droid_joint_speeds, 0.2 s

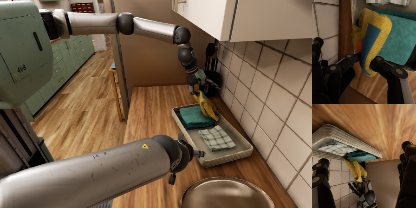R joints 75 47 -100 89 -29 13 -29, 612 -104 1035, 22 68 -70, -95 32 0, 126, tips 0 -76 145, 23 74 147, 0 74 147, -23 74 147. L joints 86 24 -96 60 -64 -17 133, 765 215 1086, 42 7 -91, -89 -14 -43, 1, tips 0 12 144, 23 -78 145, 0 -7 145, -23 -78 145. Torso joints 922. Base. Camera 524 -529 1524, 0 84 -55, 100 -3 -4

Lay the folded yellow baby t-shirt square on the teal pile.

[0.00, 0.00, 0.00, 0.00, 0.00, 0.00, 0.00, 0.00, 0.000, 0.000, 0.000, 0.000, 0.000, 0.000, 0.000, 0.000, 0.000, 0.000, 0.000, 0.000, -0.03, 0.01, 0.00, 0.02, 0.02, -0.02, 0.01, 1.00, 0.000, 0.000, 0.000, 0.000, 0.000, 0.000, 0.000, 0.000, 0.000, 0.000, 0.000, 0.000, 0.000, 0.000, 0.000, 0.00]
